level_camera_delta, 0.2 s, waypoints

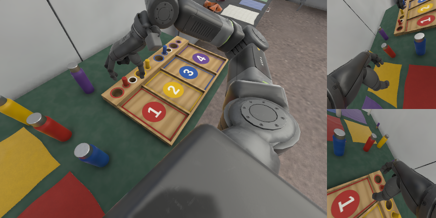R -103 307 323, 0 100 1, -100 0 -7, 75, tips 15 2 124, 24 92 125, 6 91 125, -10 40 66, -21 39 60. L -393 280 -24, 1 100 2, 6 2 -100, 55, tips 15 -12 124, 23 -82 125, 6 -82 125, -10 -40 66, -21 -39 60. Base. Head -43 54. Camera 1314, 5 85 53, 100 -6 0

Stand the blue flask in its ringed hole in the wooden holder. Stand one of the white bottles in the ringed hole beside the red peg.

R486499461499486500501t500501500i500500500m500500500r500500500l500500500 L476500454499499501499t500501500i500500500r500500500l500500500
